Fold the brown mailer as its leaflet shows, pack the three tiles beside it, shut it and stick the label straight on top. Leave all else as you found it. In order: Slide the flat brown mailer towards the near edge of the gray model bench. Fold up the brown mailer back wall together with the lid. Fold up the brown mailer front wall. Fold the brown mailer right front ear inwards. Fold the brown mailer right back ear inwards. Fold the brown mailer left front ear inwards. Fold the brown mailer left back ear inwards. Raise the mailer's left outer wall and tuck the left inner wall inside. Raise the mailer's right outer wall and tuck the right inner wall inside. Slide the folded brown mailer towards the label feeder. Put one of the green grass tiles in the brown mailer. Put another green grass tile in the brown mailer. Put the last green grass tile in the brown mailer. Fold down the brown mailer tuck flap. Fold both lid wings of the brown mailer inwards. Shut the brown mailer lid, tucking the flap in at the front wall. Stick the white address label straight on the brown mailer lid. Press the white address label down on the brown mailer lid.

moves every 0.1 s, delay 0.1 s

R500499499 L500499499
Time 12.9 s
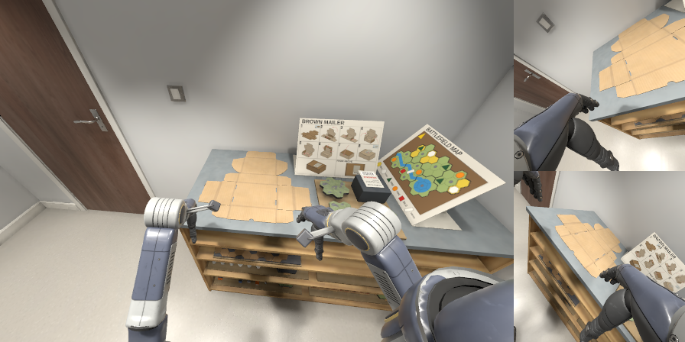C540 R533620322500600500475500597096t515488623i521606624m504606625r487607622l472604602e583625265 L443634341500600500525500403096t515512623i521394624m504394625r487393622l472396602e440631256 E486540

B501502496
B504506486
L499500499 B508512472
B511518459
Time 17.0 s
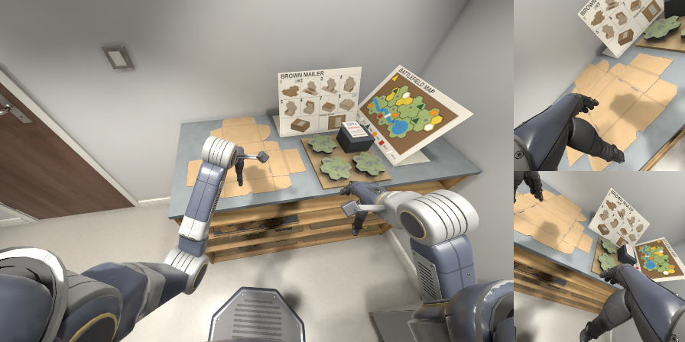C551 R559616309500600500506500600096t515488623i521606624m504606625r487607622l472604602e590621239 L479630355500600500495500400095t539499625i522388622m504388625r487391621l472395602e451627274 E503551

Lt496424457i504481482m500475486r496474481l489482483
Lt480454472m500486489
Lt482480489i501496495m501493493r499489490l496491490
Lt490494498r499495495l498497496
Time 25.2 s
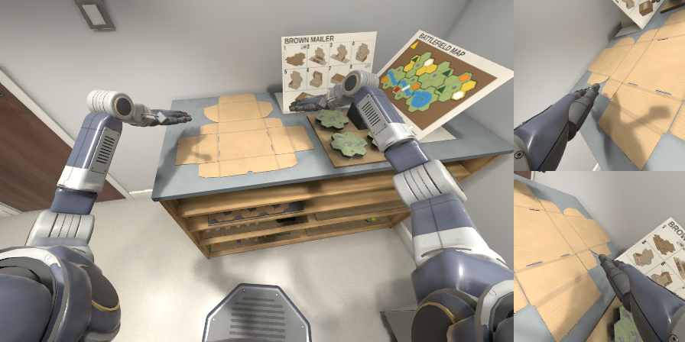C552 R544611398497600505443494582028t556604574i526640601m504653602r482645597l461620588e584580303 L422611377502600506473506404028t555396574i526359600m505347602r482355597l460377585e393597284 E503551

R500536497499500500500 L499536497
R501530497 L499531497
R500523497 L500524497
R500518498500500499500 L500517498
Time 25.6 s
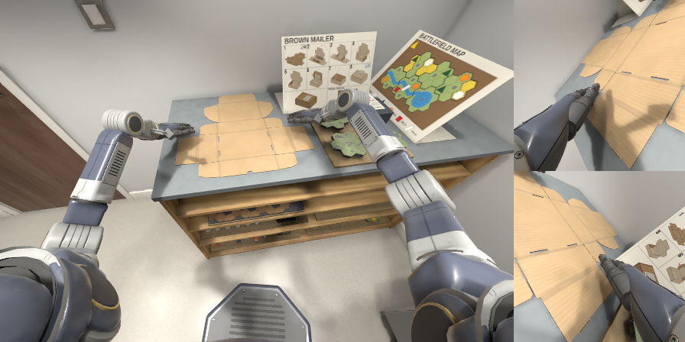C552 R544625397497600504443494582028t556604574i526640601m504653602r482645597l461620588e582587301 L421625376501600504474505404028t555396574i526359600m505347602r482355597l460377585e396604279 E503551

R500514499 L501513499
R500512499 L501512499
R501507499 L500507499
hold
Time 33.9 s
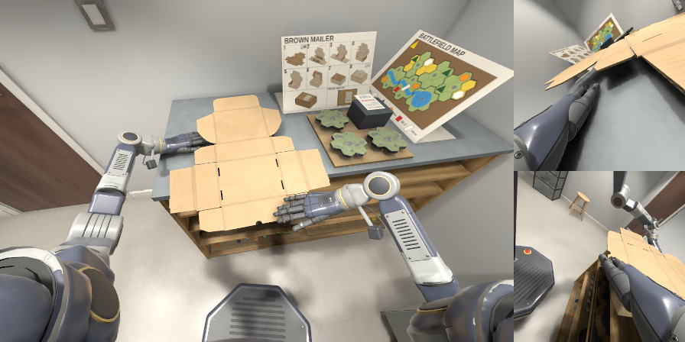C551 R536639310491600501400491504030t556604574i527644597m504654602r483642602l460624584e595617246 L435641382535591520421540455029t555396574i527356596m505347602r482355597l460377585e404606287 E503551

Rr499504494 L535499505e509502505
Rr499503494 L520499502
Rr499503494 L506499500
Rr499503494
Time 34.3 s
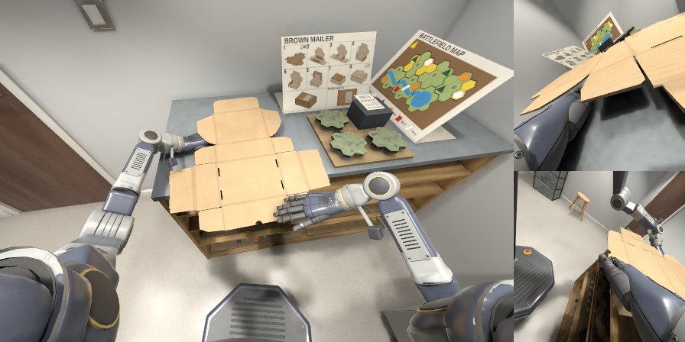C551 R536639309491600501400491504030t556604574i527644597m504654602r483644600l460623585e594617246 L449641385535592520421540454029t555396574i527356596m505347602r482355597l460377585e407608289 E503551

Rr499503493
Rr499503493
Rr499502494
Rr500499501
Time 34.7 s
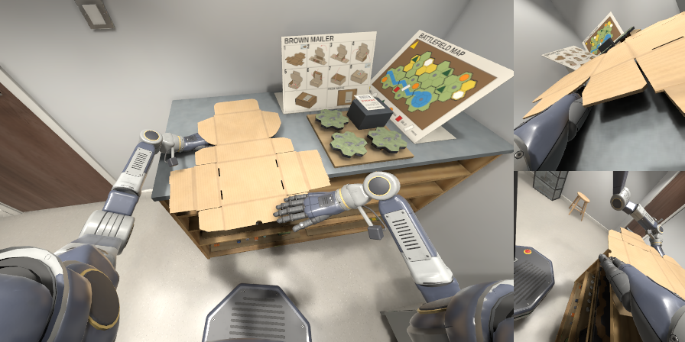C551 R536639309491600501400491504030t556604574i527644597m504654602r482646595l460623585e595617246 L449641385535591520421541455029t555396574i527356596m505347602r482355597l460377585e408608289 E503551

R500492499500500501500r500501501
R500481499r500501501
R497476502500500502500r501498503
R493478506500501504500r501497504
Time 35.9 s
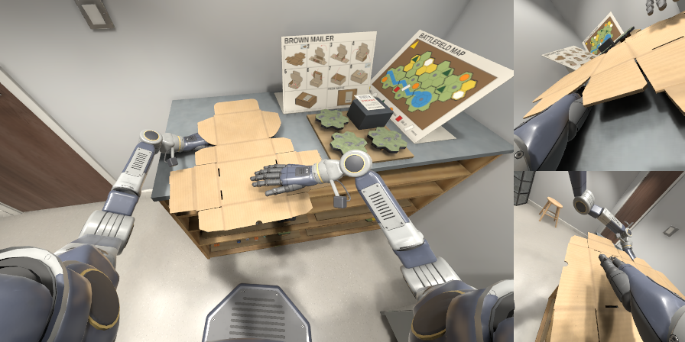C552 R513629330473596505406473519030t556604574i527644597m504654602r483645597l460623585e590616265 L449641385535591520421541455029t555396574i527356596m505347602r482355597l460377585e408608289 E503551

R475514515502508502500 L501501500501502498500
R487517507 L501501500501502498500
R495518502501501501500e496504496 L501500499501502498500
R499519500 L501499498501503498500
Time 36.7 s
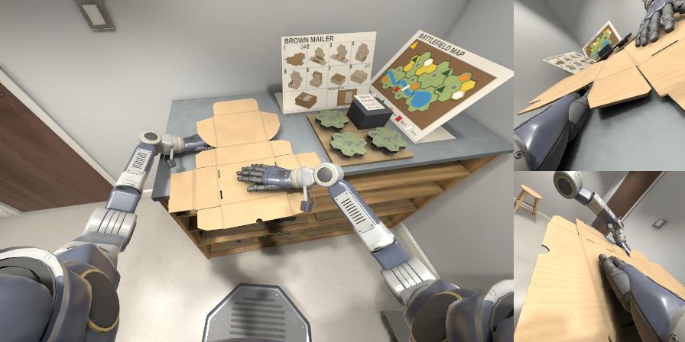C551 R502640338468594511410466529032t556604574i527645595m504657598r483648594l460623585e583620265 L449642385540589521421545459029t555396574i527356596m505347602r482355597l460377585e409607290 E503551

Ri500497503r500495506l501500500
Ri500497504m500494507 L501494498501502499500
Ri500497503m500494507r499496505l501499500 L502488496502504497500
Rm500493508r499495505 L503484494501505497500
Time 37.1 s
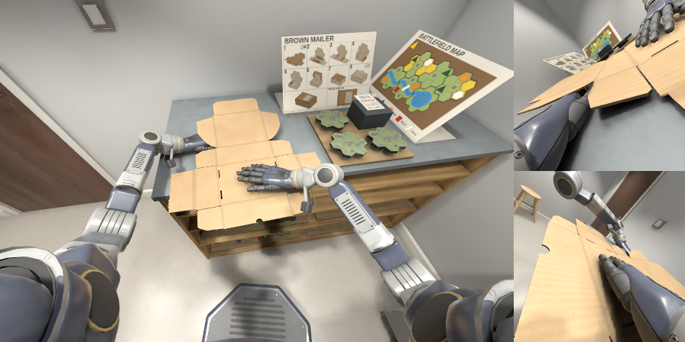C551 R502640338468594512411466529032t556604574i527645595m504656598r483647595l460623585e583620265 L450641385541589521420546461029t555396574i527356596m505347602r482355597l460377585e409607291 E503551

Ri500497503m500493508r499495506 L505484492500505498500
R501506499m500492509l500499501 L507485490500505500500
Ri500497503m500492509r500493507l500499502 L509486488500506501500t499499500
Rm499491510r499494507 L510488486499505502500t502500499
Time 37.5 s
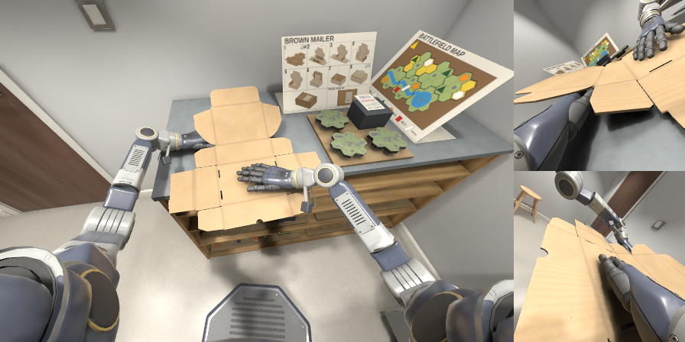C551 R502639338467594512411465529031t556604574i527644596m505656599r482647595l461623584e583621265 L452635382545587519419549467029t554396575i527356596m505347602r482355597l460377585e409606291 E503551

R501506498497500496500r499493507l499500500 L510490485499502503500t502500499
Ri500497503m499491509 L510491485500501503500t505501499
Rm499491509r499494507l500501499 L511491485500501503500
Ri500497504 L511492485499501503500t507502498e495502493
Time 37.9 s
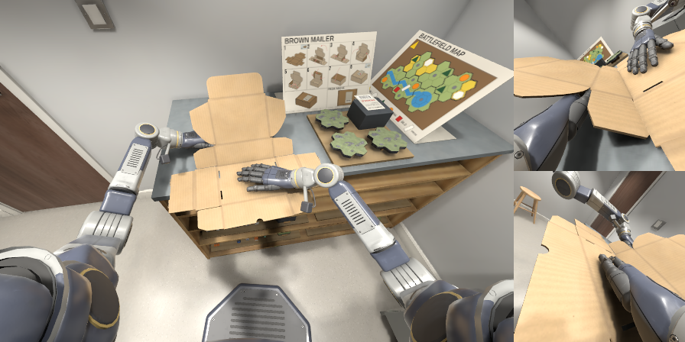C551 R502639338467594512411465529030t556604574i527643597m504654601r482645597l460622585e583621265 L455630376543589516416546470028t551395575i527356596m505347602r482355597l460377585e407608288 E503551

Ri500498502m500492508 L511494484499501502500t506501498
L511496484499501502500t507502498
R502506499m500492508r500495505 L511498484499501503500
Ri500497503 L511499484500501503500t507502499
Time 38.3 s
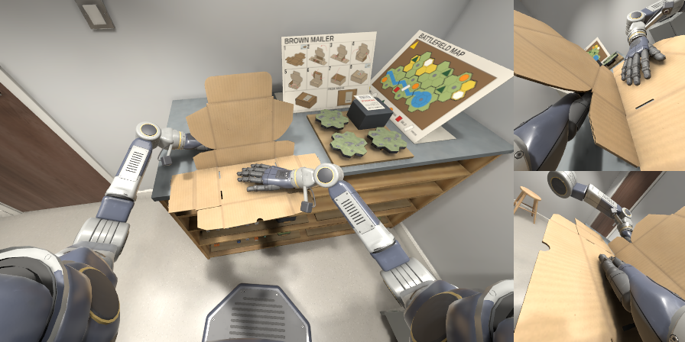C551 R502639338467594512411465529029t556604574i527643597m504653602r482644599l460623585e583620265 L459628370540591514415542470028t553395574i527356596m505347602r482355597l460377585e406609285 E503551

Ri500497504 L510501484500501503500t505501499
Rr500496503 L510503484499502503500
L510505485t505502500
Ri500499502m499492509r500497503 L508506485500501503500t506503500
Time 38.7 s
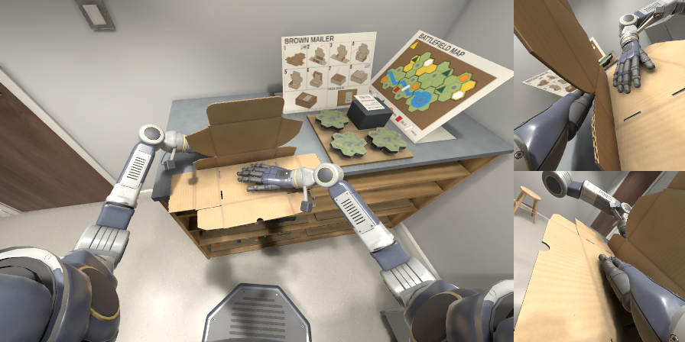C551 R502639338467594512411465529029t556604574i527643598m505653602r482644599l460623585e583620265 L463628364537592512413539471028t555395573i527356596m505347602r482355597l460377585e406612281 E503551

Rr500496504 L505508485500500503500
Ri500499501m499492508 L503508487499499503500
Ri500496504m499492508r500496504 L502506491t505502501
Ri500499501
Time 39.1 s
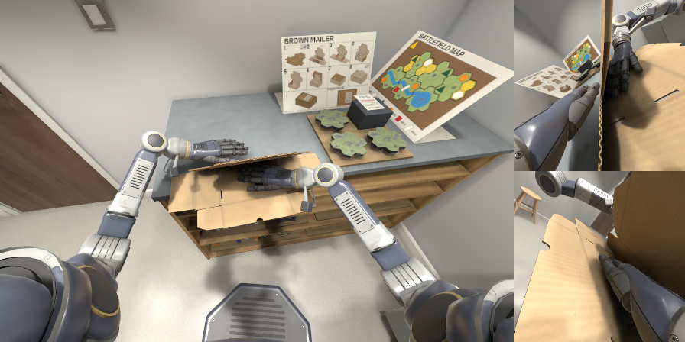C551 R502639338467594511411465529029t556604574i527643598m504653602r482644598l460623585e583620265 L465630359534593511412536470029t557396573i527356596m505347602r482355597l460377585e407615277 E503551

L501501498t504502501
Lt503502501
Ri500500499 L501501499501500501500t503502502
Ri500500499
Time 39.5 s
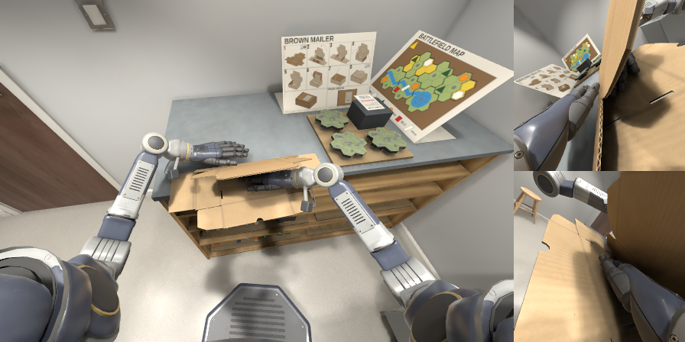C551 R502639338467594511411465529029t556604574i527643598m504653602r482643599l460623585e583620265 L465631358534594511412535469029t556396573i527356596m505347602r482355597l460377585e407616276 E503551

Ri500500499m499493507r500497503 L501501499
Ri500500498
Ri500500498r500498503
Ri500500498
Ri500500497r499498502
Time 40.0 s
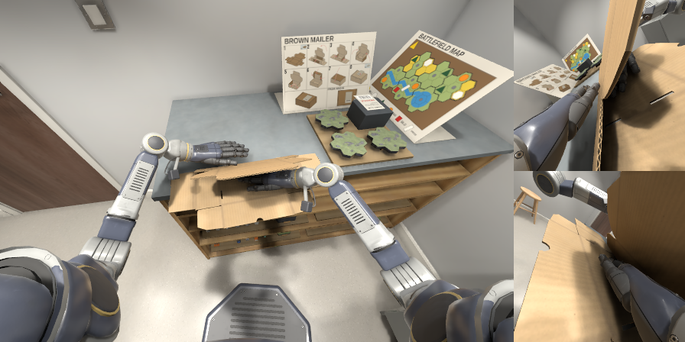C551 R502639338467594511411465529029t556604574i527643598m504653602r482644598l460623585e583620265 L465631358534593511412536469029t556396574i527356596m505347602r482355597l460377585e407616276 E503551

Ri500501496r499499502
Ri500501496m499493508 L491499509501500499500t503502502e495493506
Ri501502495r500498502 L476494525502500496500
Ri500501500r500495505 L465495535503500494500t502502501
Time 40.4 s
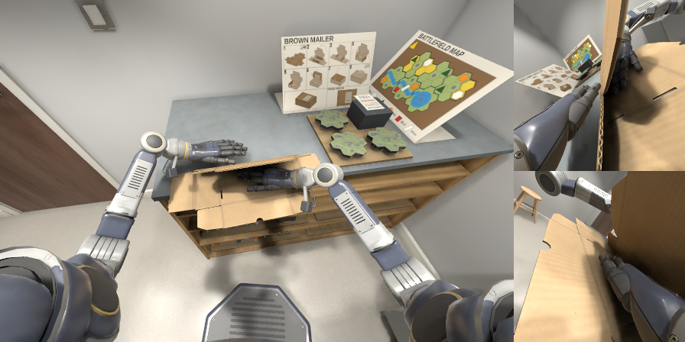C551 R502640338468594511411466529030t556604574i527644594m504655601r482645597l460623585e582620266 L462630361535593512412537469030t558397575i527356596m505347602r482355597l460377585e406615277 E503551

Ri500501501m499493508r500498502 L462501535503499494500
Ri500501501 L460505528502498495500t499499499
Ri500498504r500499500 L459507518502497497500t497498499
Rr499499500 L459504502500497501500
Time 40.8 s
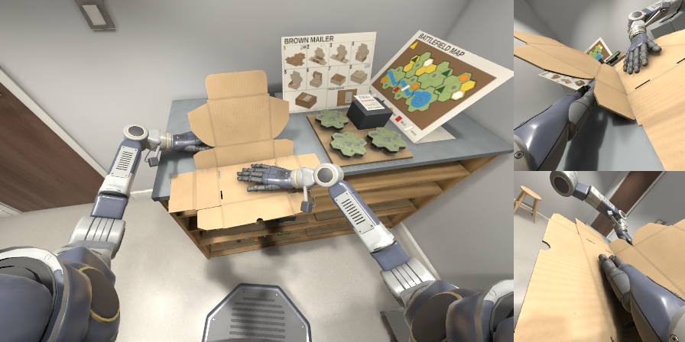C551 R502640338467594512411465529031t556604574i527646593m505654602r483644599l460623585e583620265 L445631374543589516417546469031t558398575i527356596m505347602r482355597l460377585e404608286 E503551

Rr499499500 L458498486498497504500e482495488
Rr499499499 L457494476498497506500e479497480
Rr499499499 L457492472497497507500e481498477
Rr500499499 L459491470497498508500e483497478
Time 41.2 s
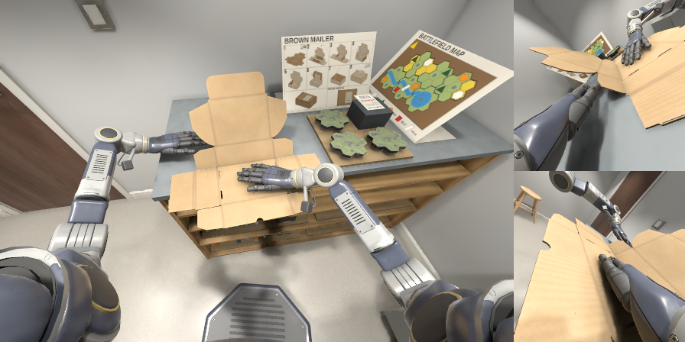C551 R502639338468594512411465529030t556604574i527644596m505654602r482644599l460623585e583621265 L426630368537592516416540465030t556396575i527356596m505347602r482355597l460377585e398605281 E503551

Rr500500498 L460490470497498508500e484496479
Rm499493507r500500497 L467484470496499507500e484494481
Ri500499500m499493507r500499498 L477475470496501507500
Rm499493507r499502496 L490469474496503508500
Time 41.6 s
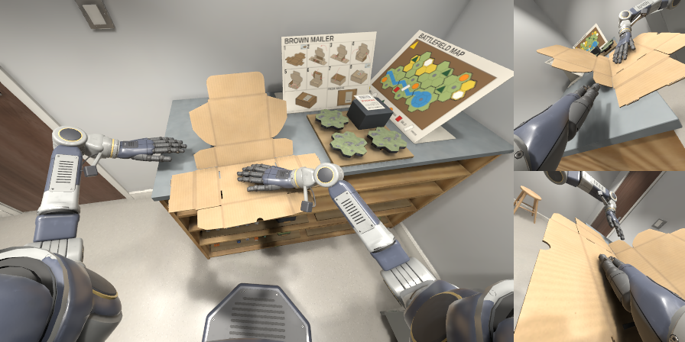C551 R502639338468594511411466529031t556604574i527645596m505655601r482645595l460623585e583620265 L410624354526596512413529461030t556396575i527356596m505347602r482355597l460377585e391604272 E503551

Rm499491508r500501500 L504466481497505509500
R502495499m499490509r500503499 L519467495497508509500
R503482498 L531471511497510509500
R512475497i500499501m499490509r500498503 L539475522497511509500e503469540
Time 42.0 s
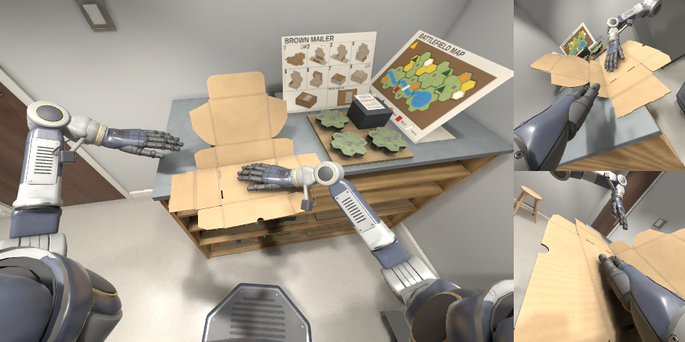C551 R502637338469594510410467529028t556604574i527644596m504650605r482647594l460623585e583620266 L413610349514599506406515469030t556396575i527356596m505347602r482355597l460377585e386597272 E503551

R524477494499501498500i500500501m500499501r500497504 L542477525498512509500e509467544
R536483491500502499500m501505496 L543477525498512508500e516467546
R546489488500503500500m501507494 L543477525498512508500e522466545
R551491488500503500500 L532483518499508506500
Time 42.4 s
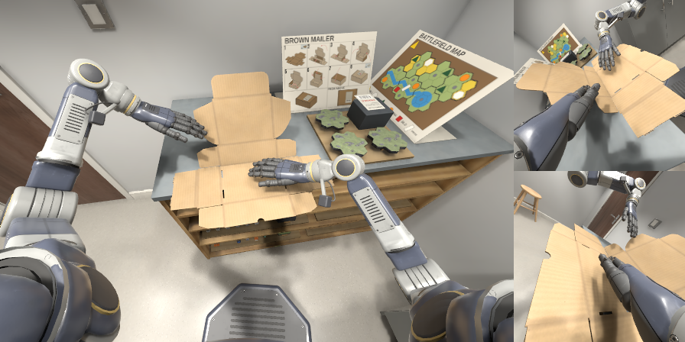C552 R514629335471595511410469532027t556604574i527644597m504648607r482645597l460623585e588618264 L430600360501600500401501486030t556396575i527356596m505347602r482355597l460377585e390584290 E503551

R551492488499502499500m500504496 L515492507500503503500
R550493487499502499500e512496479
R550493487499503499500e513495479
R551493488499503499500e511495482
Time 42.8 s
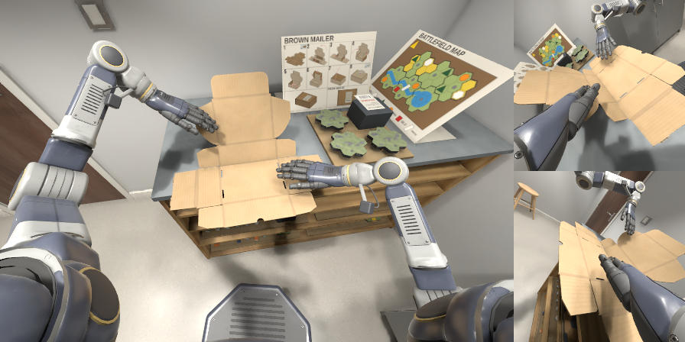C552 R537626330472595512412470536029t556604574i527644597m504653602r482645597l460623585e592618252 L436597364496600499400496491030t556396575i527356596m505347602r482355597l460377585e394577299 E503551

R552493489500502499500e511494484
R552493488500502500500e511492486
R551492488499503500500e512491487
R537494491
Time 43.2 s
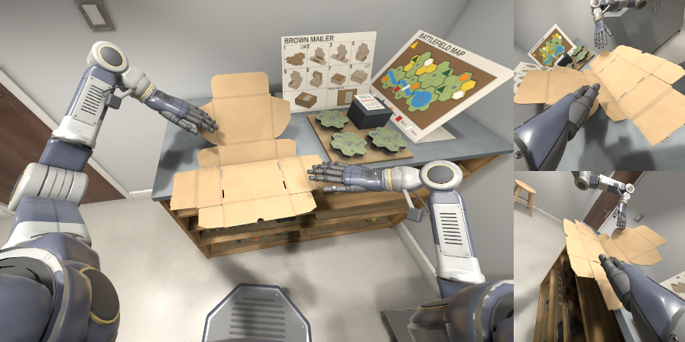C552 R559622325472595513413470539029t556604574i527644597m504653602r482645597l460623585e597616244 L436597364496600500400496491030t556396575i527356596m505347602r482355597l460377585e394577299 E503551

R516498496
R503500499500500499500
hold
hold
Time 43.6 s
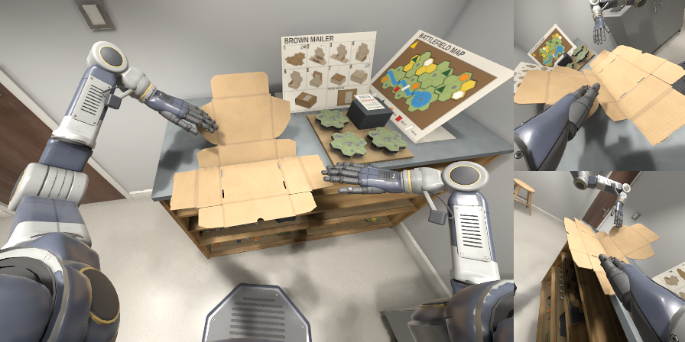C551 R567621324473596513413470540029t556604574i527644597m504653602r482645597l460623585e599614242 L436597364496600500400496491030t556396575i527356596m505347602r482355597l460377585e394577299 E503551

hold
B499499502
B492494512
B480484529
B469475546
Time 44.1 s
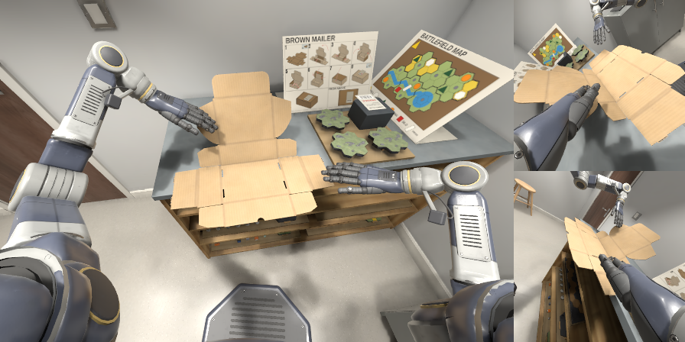C552 R567622324474596512413471540029t556604574i527644597m504653602r482645597l460623585e599614241 L436597363496600499400496491030t556396575i527356596m505347602r482355597l460377585e395577298 E503551

R502498494 B463470555
B463470554
B469475546
B481484531
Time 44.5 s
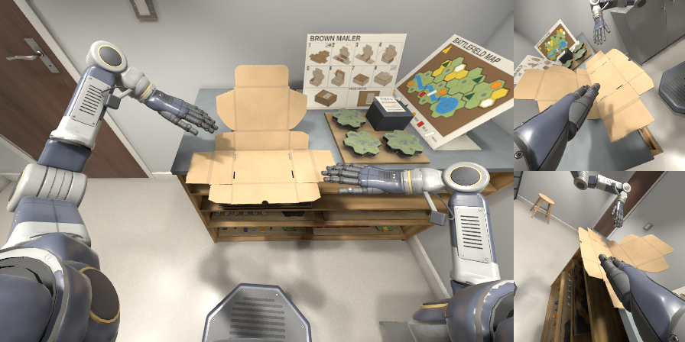C551 R566621324473596513413470540029t556604574i527644597m504653602r482645597l460623585e599614243 L436596364496600500400496491030t556396575i527356596m505347602r482355597l460377585e394577300 E503551

B493494512
hold
hold
hold
